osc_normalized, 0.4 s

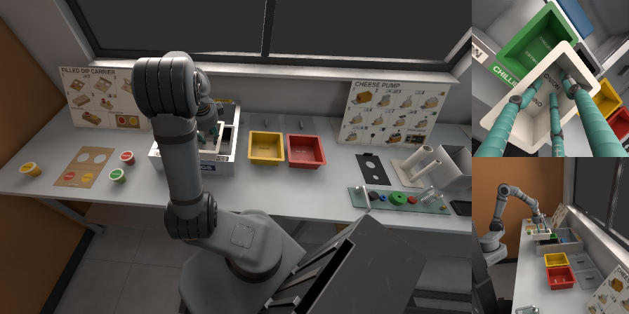R 477 -172 158, 16 -18 -97, 66 -71 24, 55. Base. Head -42 52. Camera -4 118 740, 46 -41 -79, -67 -74 0

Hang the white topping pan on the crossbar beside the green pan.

[0.524, 0.229, 0.006, 0.000, 0.000, 0.000, 0.11, 0.000, 0.000, 0.000, 0.000, 0.000]
